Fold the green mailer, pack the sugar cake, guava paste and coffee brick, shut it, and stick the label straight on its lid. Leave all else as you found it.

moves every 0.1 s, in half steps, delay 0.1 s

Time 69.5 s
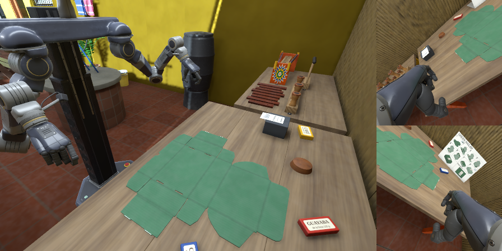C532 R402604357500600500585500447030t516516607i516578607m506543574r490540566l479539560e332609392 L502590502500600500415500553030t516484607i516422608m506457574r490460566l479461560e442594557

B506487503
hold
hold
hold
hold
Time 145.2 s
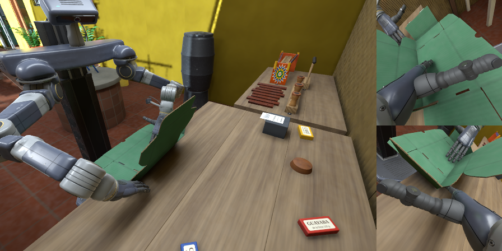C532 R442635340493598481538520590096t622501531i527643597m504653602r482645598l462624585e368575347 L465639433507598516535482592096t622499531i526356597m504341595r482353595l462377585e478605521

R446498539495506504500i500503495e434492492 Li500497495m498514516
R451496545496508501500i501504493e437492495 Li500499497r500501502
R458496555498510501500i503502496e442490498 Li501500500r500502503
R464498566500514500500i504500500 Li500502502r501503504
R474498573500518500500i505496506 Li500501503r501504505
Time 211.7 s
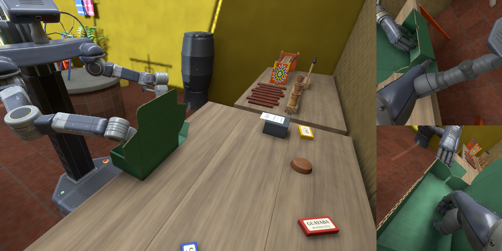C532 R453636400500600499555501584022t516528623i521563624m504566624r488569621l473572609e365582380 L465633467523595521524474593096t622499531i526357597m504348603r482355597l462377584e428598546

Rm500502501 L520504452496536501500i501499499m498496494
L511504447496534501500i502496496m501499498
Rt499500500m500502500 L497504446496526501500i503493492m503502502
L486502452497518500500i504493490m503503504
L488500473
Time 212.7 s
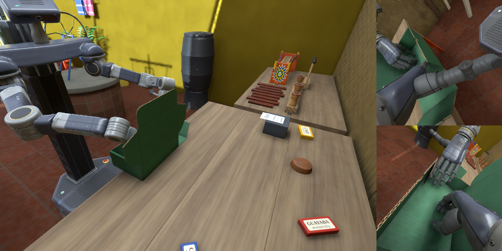C532 R453636400500600500555500584026t516526624i521566625m504568625r488569621l473572609e366582380 L467634451527596509553477582096t622499531i528350587m504347602r482355597l462377584e433595530

Rt500503500i500501500 Li498501501
Ri500502500m500501500 Li500501501
Rt499502500 Li503499499
Rt499500500 Li506497495
Ri500502501 L503502500i508496493
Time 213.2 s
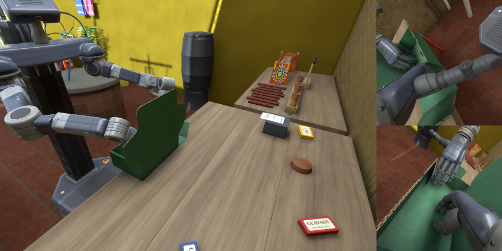C532 R453636400500600500555500584025t516527624i521566624m504568625r488569621l473572609e365582380 L467634451527596509553478582096t622499531i526352592m504347602r482355597l462377584e433595530

Rt500503500i500500501 Li507497493
Rt500507499i500499500m500499500 Li503497495
Rt500507499 Li499498497
Rt500505499 Li496499498
Rt500504500i500501500 Li493502503
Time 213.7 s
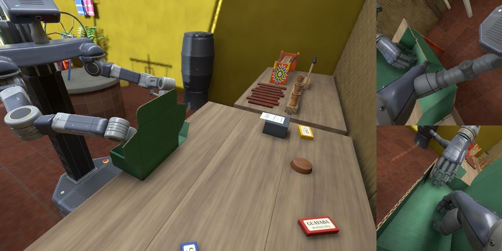C532 R453636400500600500555500584025t516526623i521566624m504567625r488569621l473572609e365582380 L467634451527596509553477582096t622499531i530349587m504347602r482355597l462377584e433595530

Rt500502500m500501500 L499500508501496504500i492507509
L500498526506486511500i495512514e502492512
L502496540508478516500i500513514e502488519
Rt500504499i500499500 L501494546510474518500i506511511
Rt500507499i500498500m500499500 L504486556504474517500i511504504
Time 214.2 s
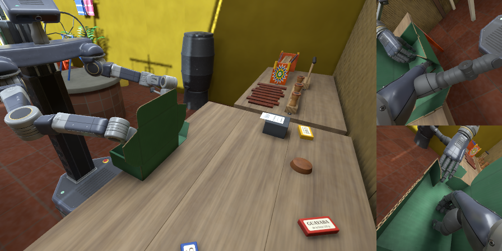C532 R453636400500600500555500584025t516527623i521566624m504568624r488569621l473572609e366582380 L467634459514597518542478588096t622499531i523365605m504347602r482355597l462377584e433594534

Rt500509499i500497500 L513474572491476515500i508495496
Rm500498500 L515456575482482512500i501491492
Rt500508499m500499500 L514436564475490510500i496493493
Rt500505499i500499500m500501500 L506434545469492510500e484502544
Rt500503499i500501500 L502452527469490510500i498498498
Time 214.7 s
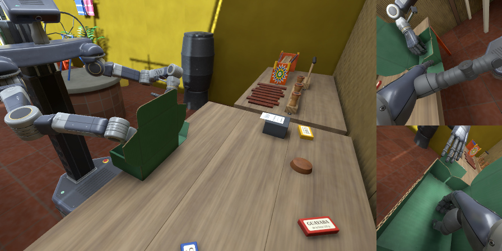C532 R453636400500600500555500584023t516527624i521565625m504566624r488569621l473572609e365582380 L469622475502600503531497595096t622499531i528358599m504347602r482355597l462377584e429596546

Rt500502500 L501470514468488508500
Rt499501501i500502501m500501501 L501482504468488505500
L500490500468486505500i500500499
Rt499500501i500503501 L502492499468486505500
L502492499467486504500i500498497
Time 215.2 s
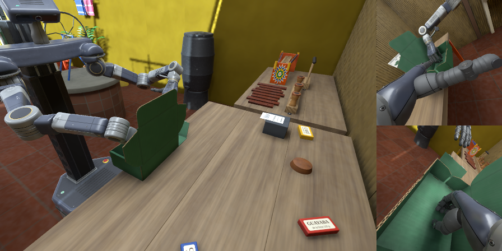C532 R453636400500600500555500584024t516527624i521565625m504568625r488569621l473572609e366582380 L469615477497596472518528594096t622499531i527357598m504347602r482355597l462377584e423604553

Rt499499500m500501500 L502492499467486504500e466544509
L500492497467486504500
L500492497468486505500
L499494498468486505500
L499494498471488506500
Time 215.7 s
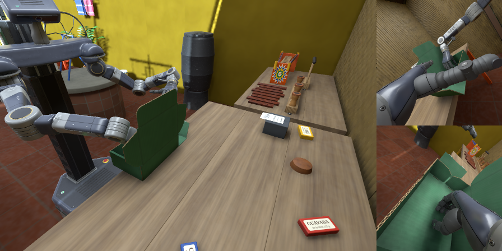C532 R453636400500600500555500584025t516526624i521565625m504568625r488569621l473572609e366582380 L470611475499582443504557582096t622499531i526357598m504347602r482355597l462377584e413616554

L502496499480492504500
Rt499499501
hold
L499500498500500500500
hold
hold
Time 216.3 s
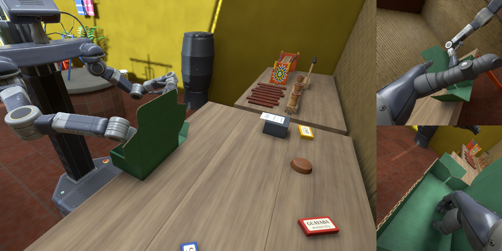C532 R453636400500600500555500584025t516526624i521566625m504568625r488569621l473572609e366582380 L470610475501574433499567574096t622499531i526357598m504347602r482355597l462377584e408623552

hold
hold
hold
L499500498
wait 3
Lt497505516i500502502m500502503
Lt481515547i497514514m500513512r501506506l501501502
Lt456518567i496523519m500527519r503513512l504505507
Lt429511566i496529519m500539518r504524518l507513513
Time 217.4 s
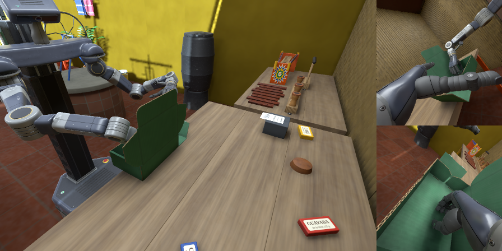C532 R453636400500600500555500584025t516526624i521566625m504568625r488569621l473572609e366582380 L469610475501574433499567574096t602515579i524372612m504361615r483362604l463378587e408623552

Lt416498544i497522512m500529511r504525515l507514513
Lt441493520m500517504l505509508
Lm500507501r501514505
Lt490497501l503505503
L500504497497500500500
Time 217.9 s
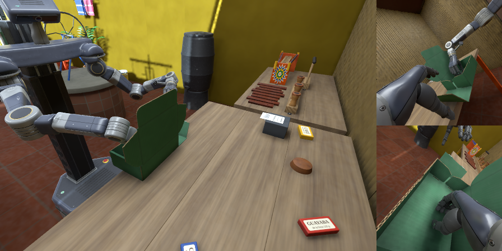C532 R453636400500600500555500584025t516526624i521566625m504568625r488569621l473572609e366582380 L469610475501574433499567574096t518513623i521394624m504393626r487390620l471392600e408623552

L501526494487498500500
L502548490476498499500
L504562489469500500500
L503566482466500499500l499497498e471534467
L494554461473504499500
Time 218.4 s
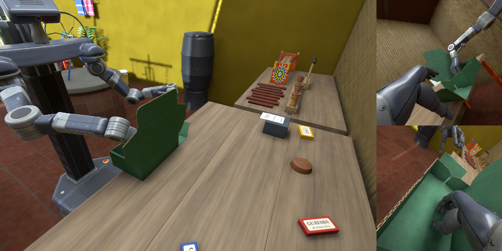C532 R453636400500600500555500584025t516526624i521566625m504568625r488569621l473572609e366582380 L470621472501560420499580560096t515512623i521394624m504393626r487393621l473399604e402630547

L486536439484506500500
L483526429490508500500
L483518431493508501500
L483496441497508500500
L484472449503510500500
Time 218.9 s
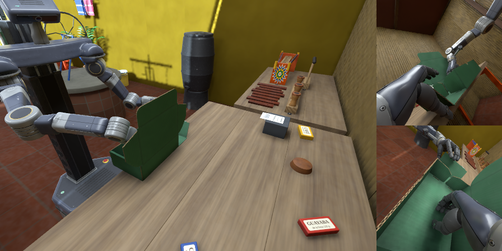C532 R453636400500600500555500584025t516526624i521566625m504568625r488569621l473572609e366582380 L466628455496548412502588548096t515512623i521394624m504393626r487393621l473399604e401634538

L487456459510518500500e541472500
L486452465512526498500e558456499
L494458458510532497500t501494502
L503466451509536498500t501493503
L508474450504536499500t500493502
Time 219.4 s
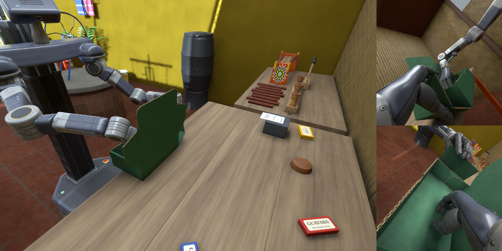C532 R453636400500600499555501584026t516526624i521566625m504568625r488569621l473572609e366582380 L463618444478556420515583554096t515515622i521394624m504393626r487393621l473399604e414624535

L509480451503536500500t500494502
L505484452502534499500
L500486456500528500500t499495502
L496490473500516500500
L497496490499506498500t498496501
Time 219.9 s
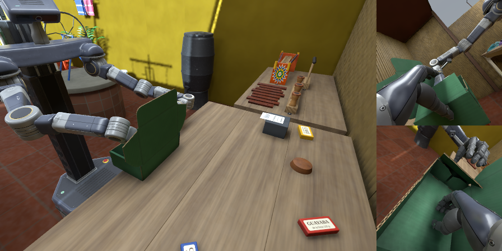C532 R453636400500600500555500584026t516526624i521566625m504568625r488569621l473572609e366582380 L463613432455557431531582548096t517512623i521394624m504393626r487393621l473399604e430602513

Lt498496501
Lt497496501
Lt498494502i500503501m500504500r500505500l500504502
L499510498504502499500t499496501i500512501m500512500r500513500l500511505
L500518497507504496500t499501500r500513500l500511504
L500516497505504496500i500511500m500511500r500513500l500512502
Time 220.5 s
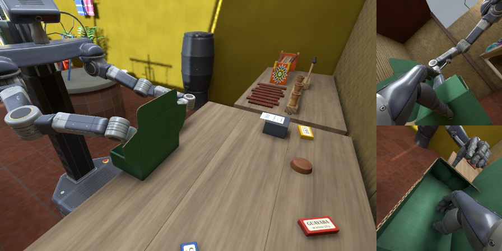C532 R453636400500600500555500584026t516526624i521566625m504568625r488569621l473572609e366582380 L463613432454558433532581548095t516509624i521400626m504399626r487400621l473405607e431599510

L500510500503502497500i500512500m500512500r500513500l500512501
L498508501i500512500m500512500r500513500l500510500
L501506502502500499500i500511500m500512500r500512500l500504500
L501508502503500497500t500488503i500501500m500501499r500502500l500496500
L499508498506500495500t501468505i500508499m500502499
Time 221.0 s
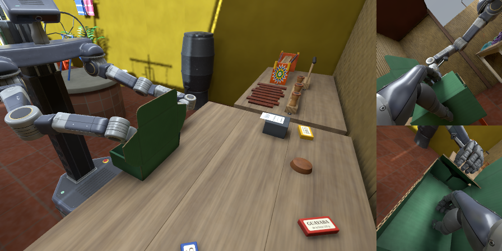C532 R453636400500600500555500584026t516526624i521566625m504568625r488569621l473572609e366582380 L464616433455562436536579550082t515514622i521419625m504416626r487421621l473422609e432597507

L497510497511500494500t501451502i500516497m500507498
L496508495512500493500t502456499i500517497m500509498
L495504494512500490500t501471498i500510498m500508499l500501500
L493502488515500487500t501481496i500502500m500505500r500505500l500506500
L493504488517500486500t500491497i500498501m500502501r500506500l500507500
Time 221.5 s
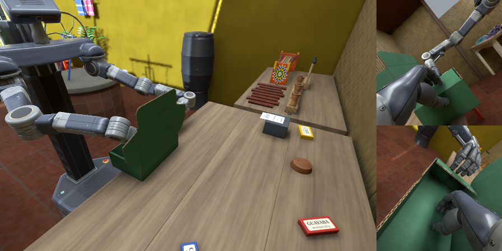C532 R453636400500600499555501584030t516522625i521566625m504568625r488569621l473572609e366582380 L464619434460572443541570559037t516482627i521436623m504424624r487420621l473418609e432597511

L493504488520500486500t500481494i500512500m500517500r500511500l500510500
L494506489521500485500t499488497i500511501m500515500r500516500l500515500e506488511
L495508491521500485500t499494498i500507500m500509500r500517500l500517500e506484511
L495506491521500485500
L496510493521500485500
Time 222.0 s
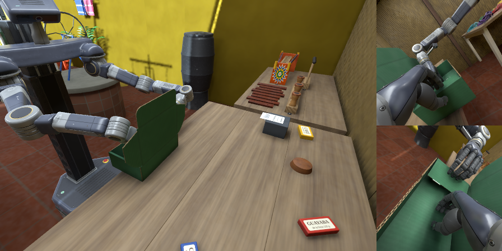C532 R453636400500600499555501584029t515523625i521567625m504568625r488569621l473572609e366582380 L463621433472587460550548572024t516480624i521442625m504440624r487441622l472439610e434594514

L497512497520500484500i500501500
L499514498521500485500t499496500
L500516497523500484500t499498500
L500516497523500484500t499500500m500499500
L501514502515500490500t499501500i500500501
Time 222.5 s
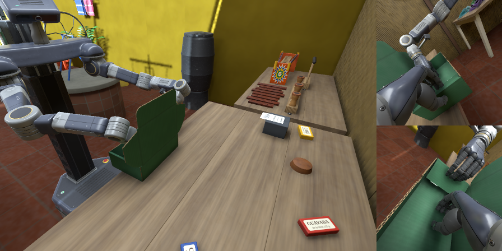C532 R453636400500600499555501584029t515523625i521567625m504568625r488569621l473572609e366582380 L463623432484596477555528579023t516478624i521442625m504440625r487444621l473442610e435591514

Lt499502500
hold
L501510502t500499500i500486499m500489500r499482501l500484500
Lt500501501i500482499m500487501r499480500l500485500
Lt500501500i500483498r501486500
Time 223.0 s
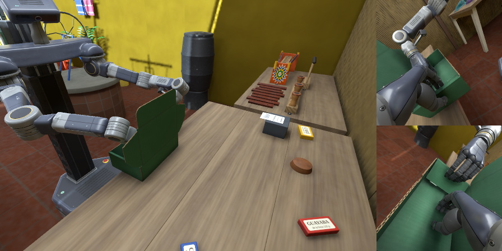C532 R453636400500600499555500584029t515524625i521568625m504568625r488569621l473572609e366582380 L463624432488598483556521580029t515480624i521436626m504436625r487439622l472438610e435590513

Lm500495500l500493499
Li500501501
Li500505501
Li500505501m499500500
hold
